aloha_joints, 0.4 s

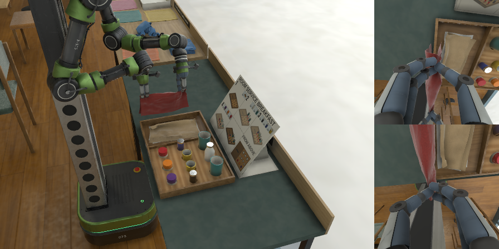R joints -19 -34 131 38 -84 107, 233 -99 198, 0 -1 -100, 4 -100 1, 0, tips 0 -15 142, 12 -5 144, -12 -3 142. L joints -34 5 98 31 -79 127, 425 -83 199, 0 1 -100, 4 -100 -1, 0, tips 0 4 145, 12 -8 142, -12 -5 148. Torso joints 811. Base. Camera 128 -1480 1135, 17 76 -63, 97 -23 -1
[-0.602, 0.093, 1.704, 0.544, -1.374, 2.222, 0.00, 0.000, 0.004, 0.145, 0.012, -0.008, 0.142, -0.012, -0.005, 0.148, -0.340, -0.600, 2.282, 0.655, -1.471, 1.873, 0.00, 0.000, -0.015, 0.142, 0.012, -0.005, 0.144, -0.012, -0.003, 0.142, 0.811, 0.000, 0.000, 0.000]

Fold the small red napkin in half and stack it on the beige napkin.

[-0.597, 0.087, 1.712, 0.548, -1.376, 2.219, 0.00, 0.000, -0.018, 0.131, 0.012, -0.003, 0.140, -0.012, 0.018, 0.136, -0.358, -0.600, 2.283, 0.649, -1.462, 1.888, 0.00, 0.000, -0.001, 0.136, 0.012, -0.017, 0.137, -0.012, -0.009, 0.138, 0.811, 0.027, -0.083, 0.000]
